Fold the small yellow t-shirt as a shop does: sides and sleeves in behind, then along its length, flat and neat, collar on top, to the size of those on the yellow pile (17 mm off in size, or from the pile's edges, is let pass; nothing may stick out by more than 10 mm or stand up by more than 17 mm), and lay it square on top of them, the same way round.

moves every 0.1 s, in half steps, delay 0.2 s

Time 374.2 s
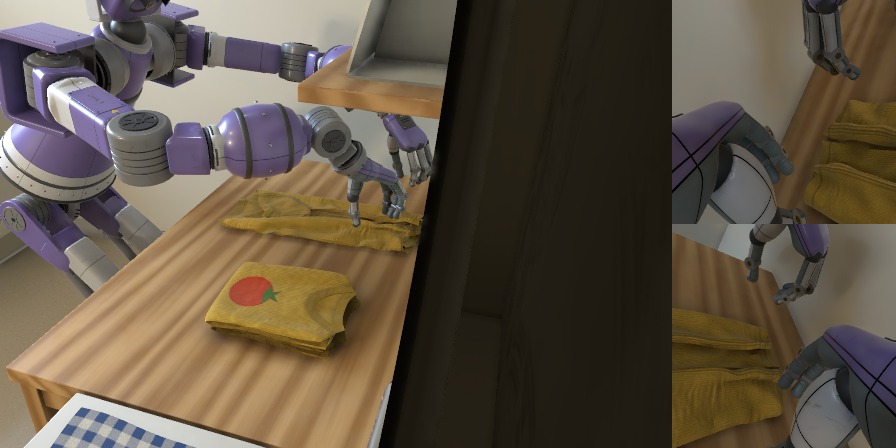C530 R524628482507600498585495552058t515510625i521583625m504583625r488584622e430582446 L545626522515599504446505584032t515477624i521430625m504429625r487429622e481585601

hold
hold
R503502501501504502500t500501500i500499500m500499500r500499500 L501502497500498500500t500502500i500498500m500498500r500499500
R508504504503508503500t500506500i500493500m500493500r500493500 L503504497499492503500
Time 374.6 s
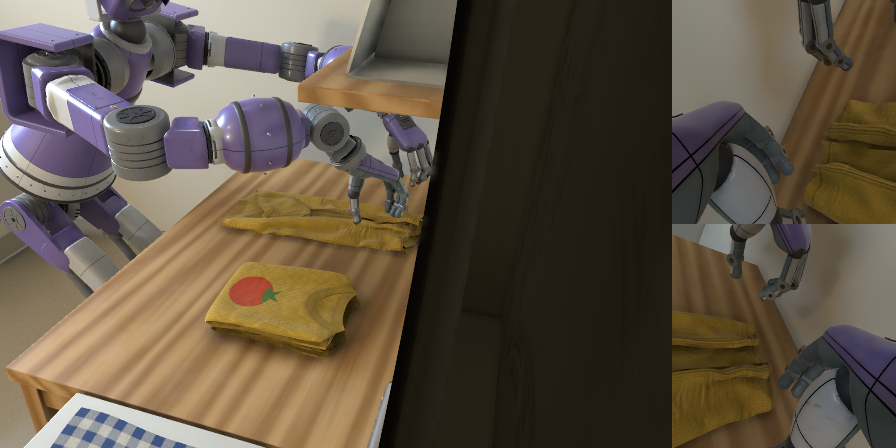C530 R524627481507600498588495548058t515510625i521583625m504583625r488584622e430581446 L544626522515599504446505584032t515477624i521430625m504429625r487429622e481585601

R512508505503512503500t500511500i500489500m500489500r500489500 L503508497496486508500r500499500
R515510508506518504500t500509499i500495499m500497499r500494500 L504510494495482510500
R520512510508522504500t500500499i500499500m500499500r500499500 L506514494493476511500
R522514510508526504500t500502500i500498500m500497500r500498500 L506516494494472513500
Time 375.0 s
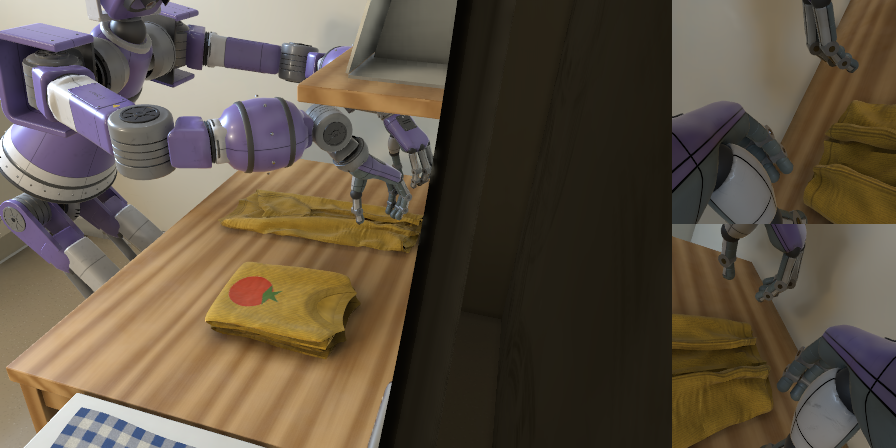C530 R526628482505600500591496541044t515517625i521575625m504576626r488576622e432581448 L545627522511599503440504580036t515479624i521428625m504427625r487428622e481586599

R525518511508528506500t501508499i500495500m500496500 L508520491492470513500
R525520511510530505500t502523495i500487497m501493498 L508520491489470512500
R525520511509528503500t500501500i500499500m500499500 L508522493489472512500
R525520513509528503500 L508522491489472512500
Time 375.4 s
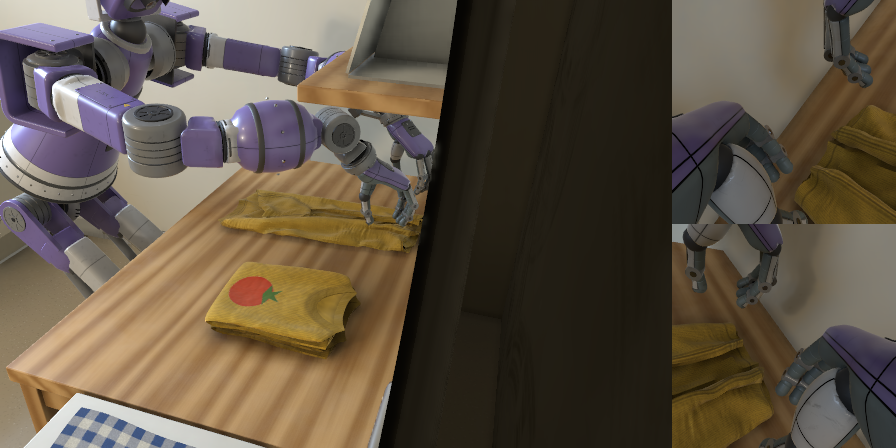C530 R530631485501600506598498522035t515523624i521572625m504573625r488574622e436582453 L546631520502600498424502565036t515479624i521428625m504427625r487428622e481588595

R522520510509524503500 L506522492490474509500
R518522509507520502500 L504524492492478507500
R513520506504516501500e509502514 L503522495493486504500
R508518506502510499500 L503520497494490502500
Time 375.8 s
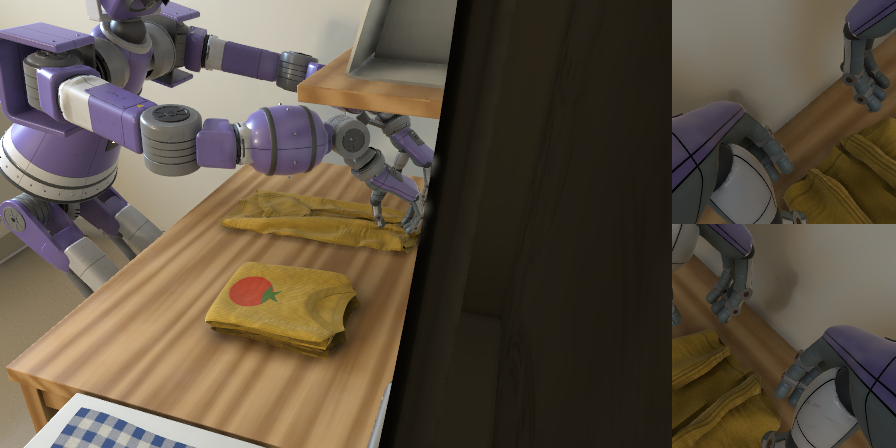C530 R535636487500599513600500502035t515522624i521572625m504572625r488573622e440585459 L547636518494599490412500548036t515479624i521428625m504427625r487428622e480590592

R505518503502504499500 L502522499
R503522503 L499522498
R501524502 L499524498
R499524503 L499524498
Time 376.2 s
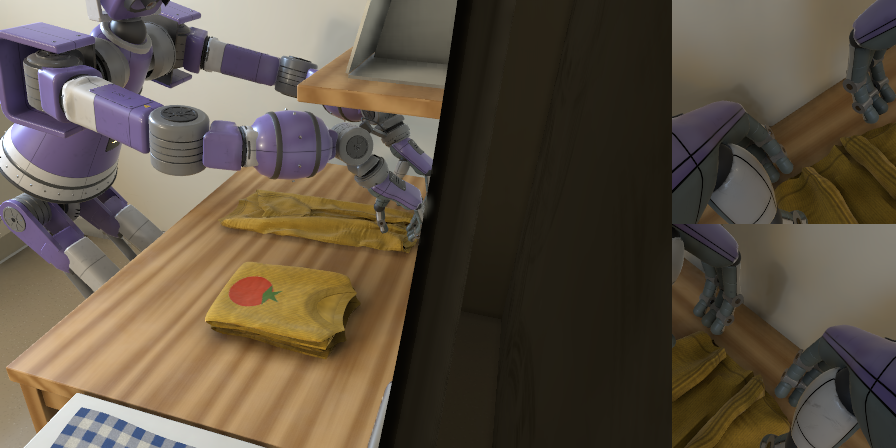C530 R537640489500599515600500496036t515521624i521572625m504572625r488573622e441586461 L548641517494599486410500543036t515479624i521428625m504427625r487428622e480593592

R498522501 L497522499
R500520500 L497520499e499502498
R500516500 L500516500
R501510502 L500510500
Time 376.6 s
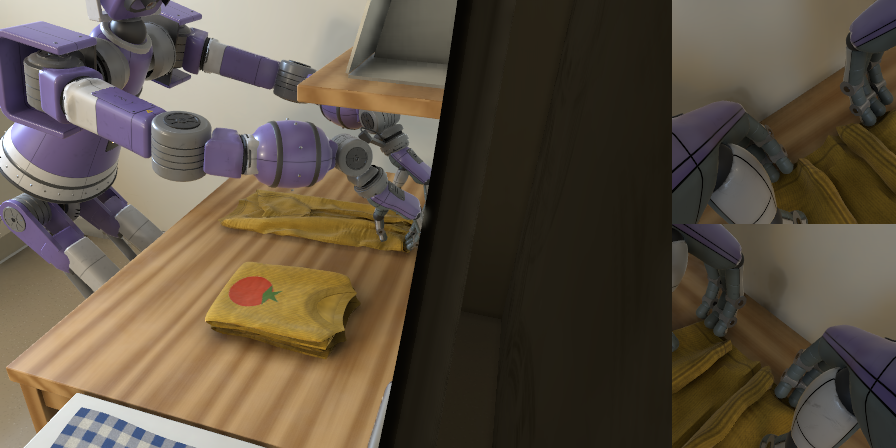C530 R537645489500599515600500496036t515521624i521572625m504572625r488573622e441589461 L547646517494599486410500543036t515479624i521428625m504427625r487428622e479595591

R500506500
Lt501500501
Lr500501500
Lt501495500i500502500m500501500r500505500
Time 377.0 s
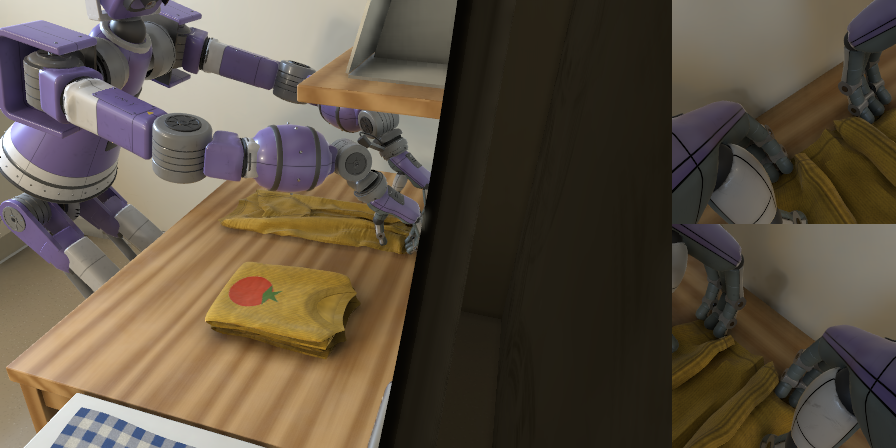C530 R537647489501599515600500496036t515521624i521572625m504572625r488573622e441589462 L547647517494599486410501543036t514479624i521428625m504427625r487428622e479595591

Rt500501500i500499500m501499500r500497500 Lt501490498i500505499m500503499
R498504501t500504500i500496500m500496500r500494500 L498506501t502478495i500512498m500507499
R494504500 L496504501t503468488i499518495m500510497r500503500
R492504501t500504500i500496500r500494500 L495504504t503470487i499518494m500511497r500503500
R492504501t500503500i500496500m500496501r500494500 L495502504t503478490i499515496m500510498r500505500
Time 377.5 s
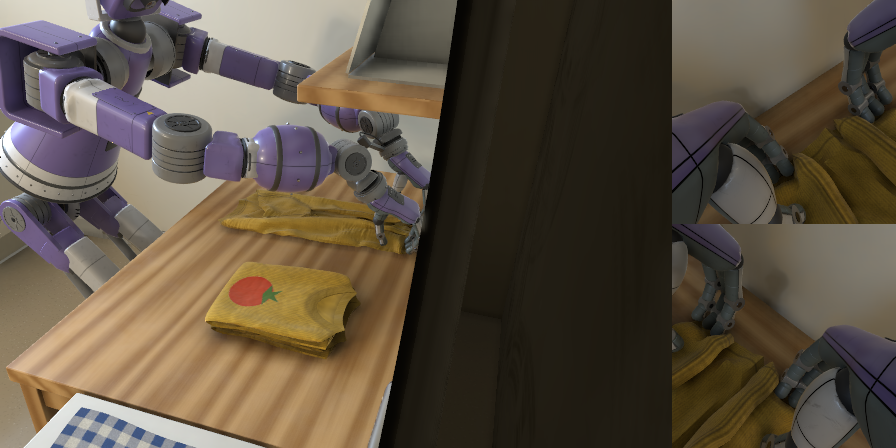C530 R537647489501599515600500496032t515523624i521570625m504570625r488569622e441589461 L547647517494599486410500543017t516465622i521435624m504432624r487432622e479595591

R494504500t500503500i500496500r500494500 L495502504t502483492i500514496
R494504500t500503500i500496500m500496501r500494500 L495502504t503482491i500515495m500508498r500504500
R492504501t500504500i500495500m500496500r500494500 L494502502t503479490i500517494m501509498r500505500
R492504501m500496500r500494500 L494502502i499518493
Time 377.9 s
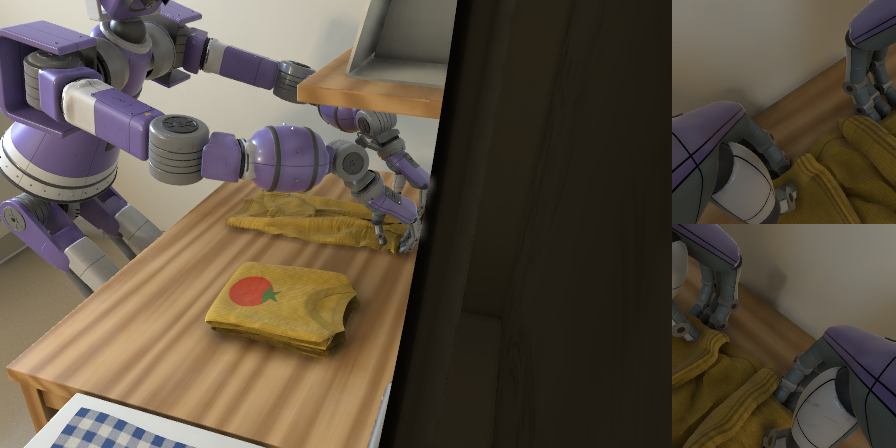C530 R536647489501599515600499496024t515527624i521565625m504565625r488562622e440589460 L546647517494599486410501543002t516456620i521440624m504438623r487437622e479595593

R493504498t500504500i500495500m500496500r500494500 L494502502t502478489m501509497r500504500
R493504498t500504500i500495500m500496500r500494500 L494502502t502477488i498519492m500510496r500503500
R492504501t500504500i500495500m500496501r500494500 L495504504i498520492
R492504501t500504500i500495500m500496501r500494499 L495504504m500510496r500502500
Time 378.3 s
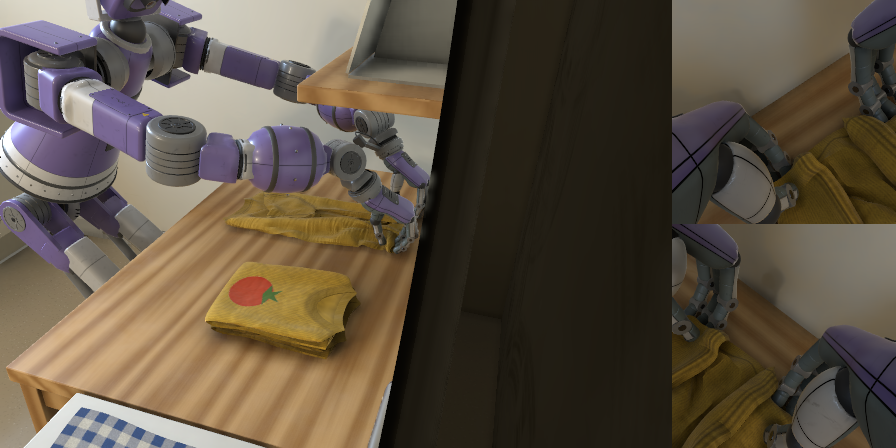C530 R534647489501599515600500496015t515531624i521560625m504560625r488555622e439589458 L545647518494599486410501543001t517455620i521439624m505439624r487442622e479596594

R494504500t500504500i500494500m500496501r500494499 L493502504
R494504500t500505500i500494500m500495500 L493504504t503476487i501521492m501510496
Rt500505500i500493499m500495500r500498500
Rt500506500i500493498m500495500 Lr500501500
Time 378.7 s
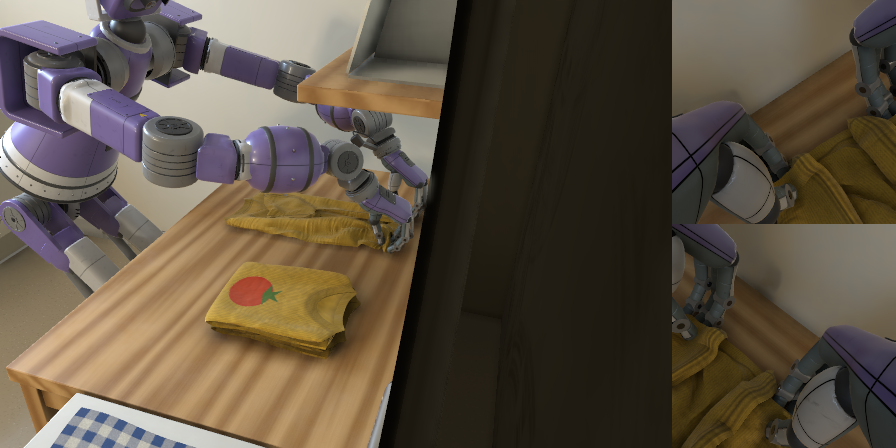C530 R533647489501599515600500496006t515534625i521555626m504555625r488548621e438589457 L543647518494599486410501543001t516455620i518439625m504440624r487444622e479596596

Rt500508499i500493498m500495500 Lt503475487i500521491m500511496
Rt500503499m500495500
R497506499t500511497i499494498m500498499
Rt502526490i498486494m501494496 Li502522491r500501500
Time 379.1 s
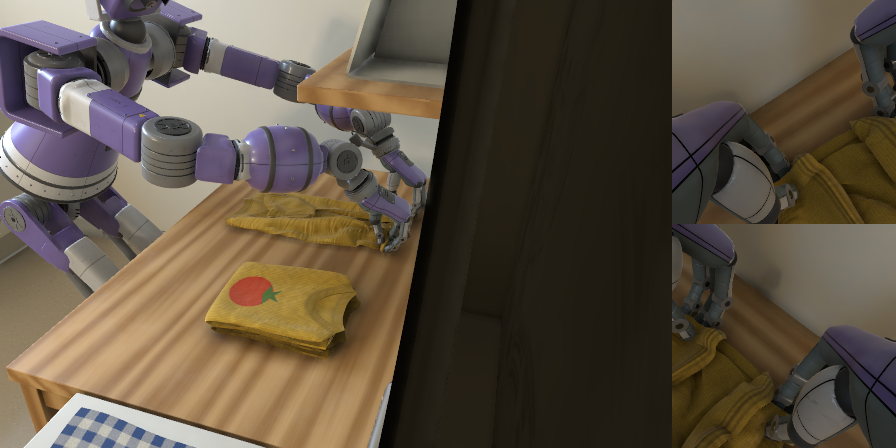C530 R533646490501599515600500496002t515535626i522552626m504551626r488547621e438589457 L543647519494599486410501543000t516456621i518440625m504441625r487445622e479596596

Rt504540482i497479490m501491494 Lt504474486
Rt505543478i497476488m501488494 Lm501511495
Ri496476488
hold
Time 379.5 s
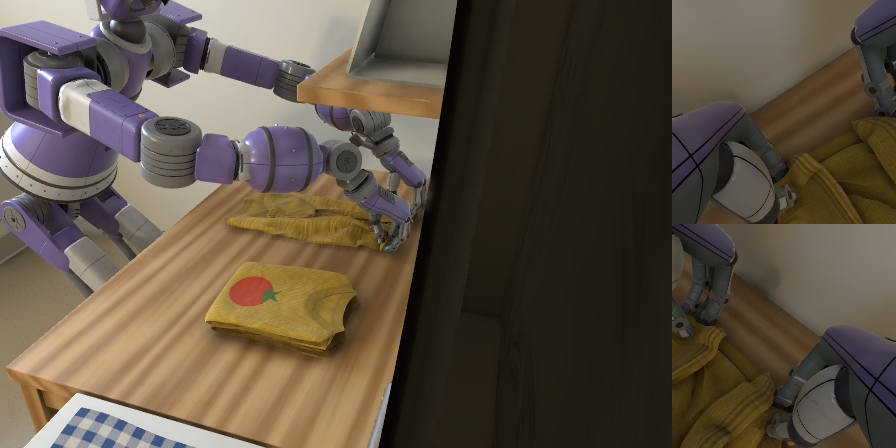C530 R532647490501599515600500496000t515537625i522553626m503551625r488547621e438589457 L543647518494599486410501543000t515456621i516440625m504441625r487446622e479596596

Ri497474488 Lr500501500
R499504498t505542478i497474487 L500502500
R497500499 L498500501
R496494499m503488494 L496494501
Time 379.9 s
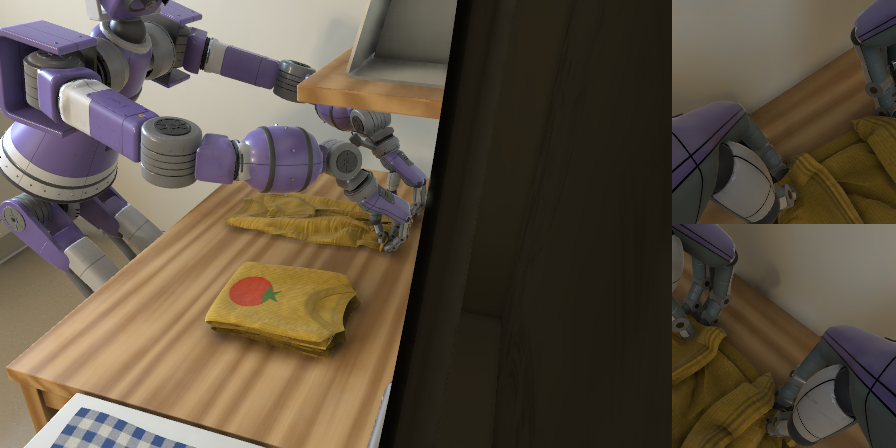C530 R532647490501599515600500496000t515537626i522552626m502550625r488547621e438589457 L543647519494599486410501543000t515456621i516440625m504441625r487446622e479596596

R496488499i497474487 L497486503
R494480500499500498500 L497480503499500498500
R492476501 L494476502i504522491
R492474501501500497500e493482485 L492476502
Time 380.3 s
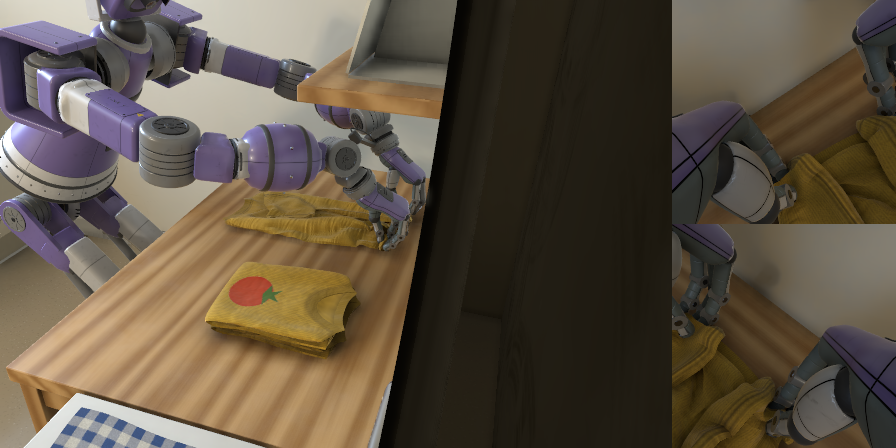C530 R531644489501599515600500496000t516538625i521552626m506551626r488547621e437588455 L542644519495599486410501543000t515456621i516440625m504441625r487447622e479595598

R494474502501500497500m499486492 L492474502499500498500m500512495
R494476500499500498500 L495476504t501472485i492520492r500501500
R494478500 L495478504i491515493m500512495
R494484500 L494484502
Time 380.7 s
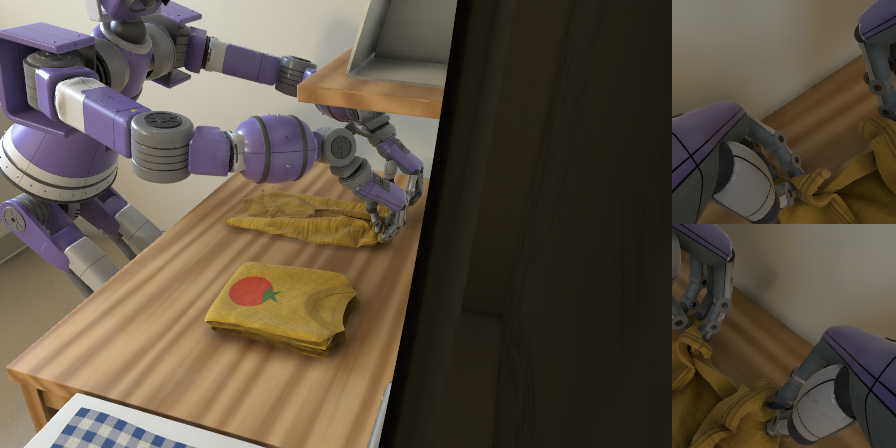C530 R530639490503599515600498496000t516537625i521552626m506551626r488547621e436585453 L541639520496599486410502543000t515455621i529447624m504442625r487447622e479593600

R496490501 L496488501t505473485i491516493m501512495r500501500
R500494500 L500494500499500498500
L500498500i494518491
Lt508473485i499521490m501514493r500501500
